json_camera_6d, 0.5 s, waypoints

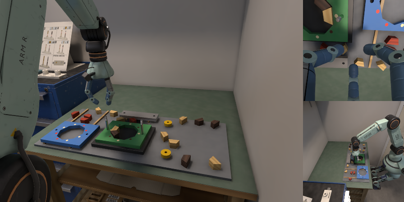R -179 -5 729, 3 92 39, -72 -25 65, 38, tips 0 -27 146, 24 14 147, -23 13 147. Base. Camera 417, -4 -91 -41
{"arm": {"position": [-0.179, -0.005, 0.729], "rotation": [-0.693, 0.304, -0.654, -0.720, -0.250, 0.648], "gripper": 0.038, "thumb": [0.000, -0.027, 0.146], "index": [0.024, 0.014, 0.147], "middle": [-0.023, 0.013, 0.147]}, "base": [0.000, 0.000, 0.000]}

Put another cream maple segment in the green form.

{"arm": {"position": [-0.238, -0.011, 0.859], "rotation": [-0.522, 0.361, -0.773, -0.852, -0.179, 0.492], "gripper": 0.038, "thumb": [0.000, -0.026, 0.146], "index": [0.024, 0.014, 0.147], "middle": [-0.023, 0.013, 0.146]}, "base": [0.000, 0.000, 0.000]}
